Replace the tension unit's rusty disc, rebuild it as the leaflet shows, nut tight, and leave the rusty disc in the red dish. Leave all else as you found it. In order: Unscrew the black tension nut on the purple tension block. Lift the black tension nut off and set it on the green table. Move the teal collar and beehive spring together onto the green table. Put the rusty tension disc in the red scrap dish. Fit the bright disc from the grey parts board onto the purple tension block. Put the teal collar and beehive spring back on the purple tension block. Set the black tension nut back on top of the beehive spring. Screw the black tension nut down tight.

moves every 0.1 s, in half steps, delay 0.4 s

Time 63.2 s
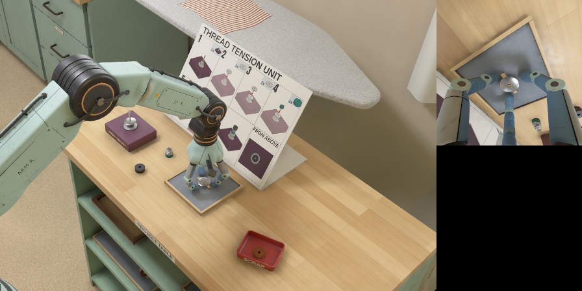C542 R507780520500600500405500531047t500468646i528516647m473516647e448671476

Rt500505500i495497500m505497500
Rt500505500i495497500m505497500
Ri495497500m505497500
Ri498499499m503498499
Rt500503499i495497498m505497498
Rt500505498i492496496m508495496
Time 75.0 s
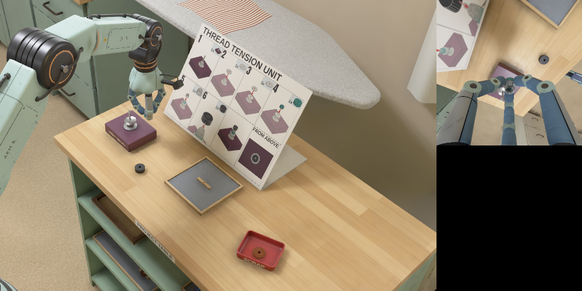C542 R465754561500600500426500433017t500484646i515509646m485508647e425664489

R497502503
hold
hold
hold
R502506499
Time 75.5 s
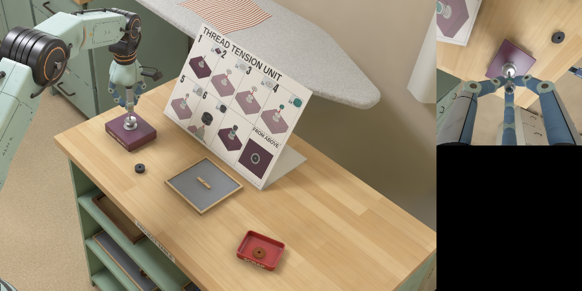C542 R453756569500600500429500430017t500484646i515509646m485509647e421666493

R502512499
R502514499
R500514500
R500512500
R500510500
R500506500
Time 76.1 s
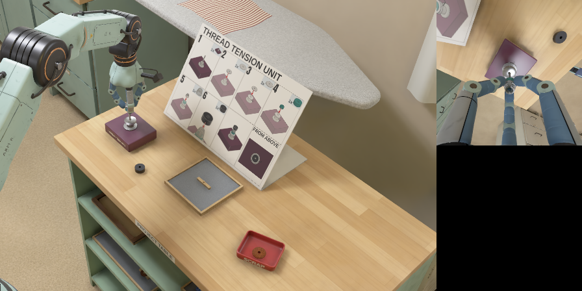C542 R453757569500600500429500430017t500484646i515509646m485509647e421666493

hold
hold
R500508500
R500516500
R500524500
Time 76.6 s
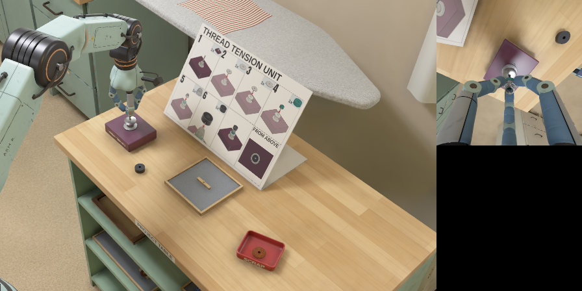C542 R453760569500600500429500430017t500484646i515509646m485509647e421667494

R500530500i495497498m507496496
R500526500
R500516500
R500508500
hold
hold
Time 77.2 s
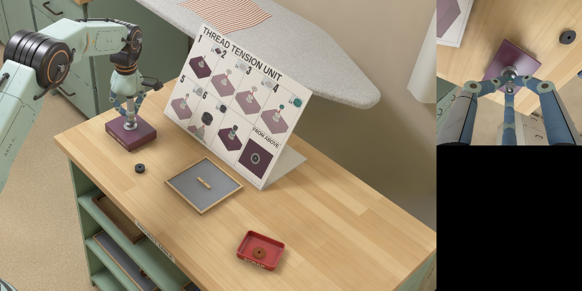C542 R453765569500600500429500430017t500484646i515509646m486509647e422669495

Rt500504498i495498498m505497497
Rt500501499i498499499m502499499
Rt500499500i501501500m499501500
R500498500t500497500i503502500m497502500
R500488500t500495500i505503500m496502500
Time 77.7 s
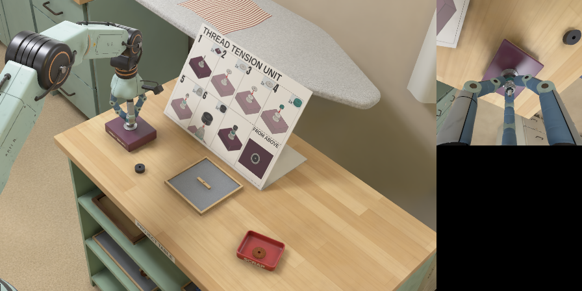C542 R453767569500600500429500430017t500484646i515509646m486509646e422670496

R500472500t500489500i509505500m491505500
R499450498t500491500i506504500m493504500
R500436494
R507442473
R515460450500504500500
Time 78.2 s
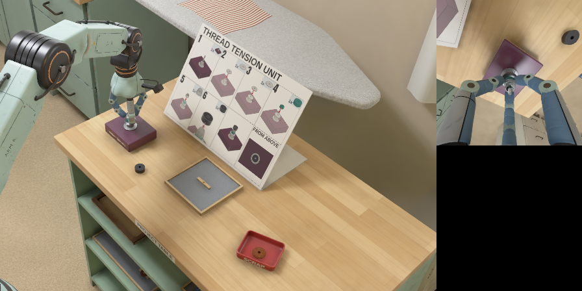C542 R453765569500600500429500430025t500480646i519511646m482511646e422670495

R521482428500506500500
R525498412500506500500
R526506408498508501500
R524512408498508501500
R523534417500508500500
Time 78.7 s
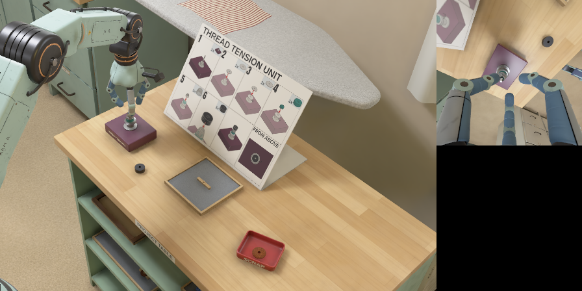C542 R455752563500600500428500431039t500472646i524514646m476514646e421661488

R520556430500510500500
R513570457498510501500
R507572479498508499500
R502558493
R499536498500502500500
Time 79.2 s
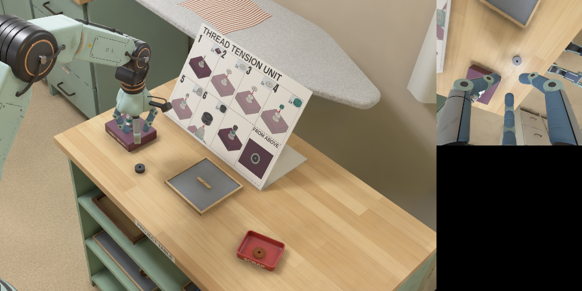C542 R462757537500600501422501437039t500472646i524514646m476514646e422649475

R500516500
R500506500
hold
hold
hold
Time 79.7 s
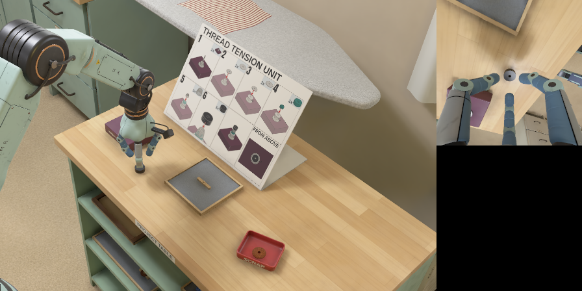C542 R463772533500600500419500441039t500472646i524514646m476514646e426653477

R498512501
R498528499
R498536499
R500536500
R500530500
R500520500
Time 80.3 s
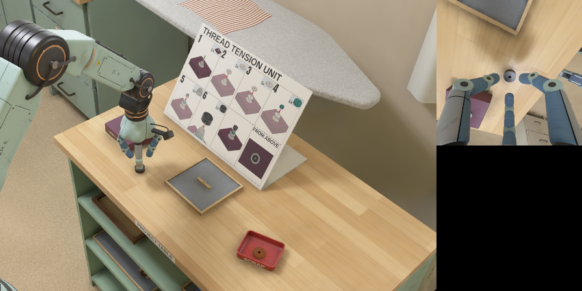C542 R463773533500600500419500441039t500472646i524514646m476514646e426654478

hold
hold
Rt500504500i497497500m503498500
hold
Rt500504500i497498500m503498500
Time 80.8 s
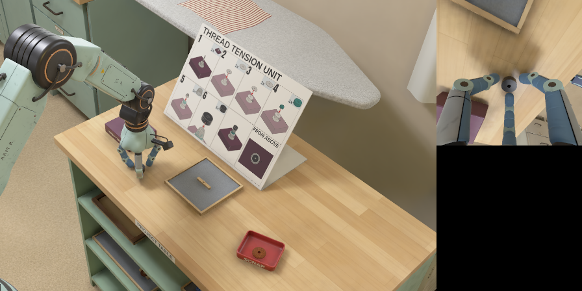C542 R463781532500600500419500441039t500472646i524514646m476514646e428658481

Rt500504500i496498500m503498500
Rt500504500i496498500m503498500
Rt500504500m503498500
Rt500504500i496498500m504498500
Rt500504500i496498500m504498500
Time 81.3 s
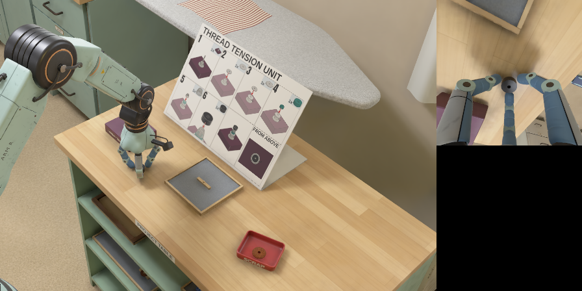C542 R463781532500600500419500441033t500476646i521512646m479513646e428658481

Rt500499500i498499500m499500500
Rt500502499i496498498m504498498
Rt500506497i492496496m508495496
Rt500509496i490494494m512494494
Rm511494495
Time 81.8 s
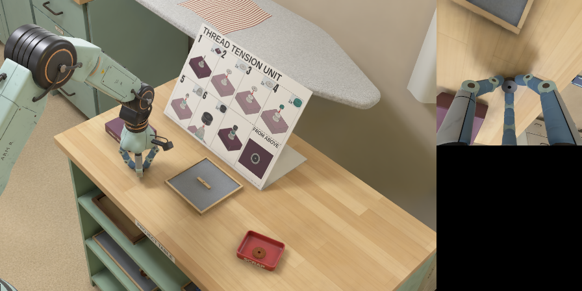C542 R463781532500600500419500441024t500481647i517510647m482511647e428658481

hold
Ri491495496
hold
hold
R500492500
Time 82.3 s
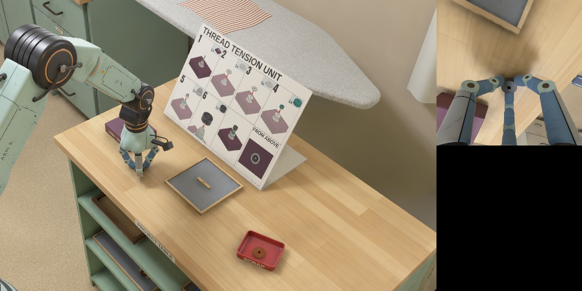C542 R463781532500600500419500441021t500482646i516509646m483510646e428658481

R500482500
R500464500500498500500
R500448500500494500500
R500428500500492500500
R499412504500490500500
